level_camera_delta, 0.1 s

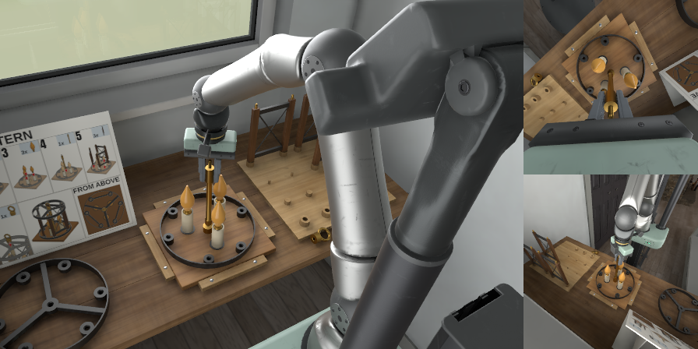R -50 752 815, 0 100 0, -100 0 -1, 20. Camera 1719, 6 67 74, 100 -10 0

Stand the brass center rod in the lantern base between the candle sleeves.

R500506500500500500480
